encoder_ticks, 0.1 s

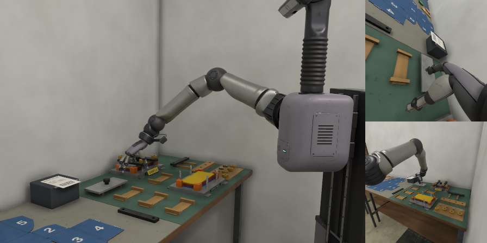R joints 126 42 3 76 13 -23 -70, 569 -356 927, -2 0 -100, 94 34 -2, 81, tips 13 -11 103, 20 88 105, 6 90 105, -8 34 55. Torso joints 810. Base. Camera 487 902 1307, -8 -99 -15, -100 8 2
3479,2521,2078,2913,2200,1782,1251,81,13,-11,103,20,88,105,6,90,105,-8,34,55,810,0,0,2048

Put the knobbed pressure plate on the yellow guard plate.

3380,2284,1949,2824,2368,1900,1606,80,13,-10,103,20,89,105,5,90,105,-8,33,54,810,0,0,2048
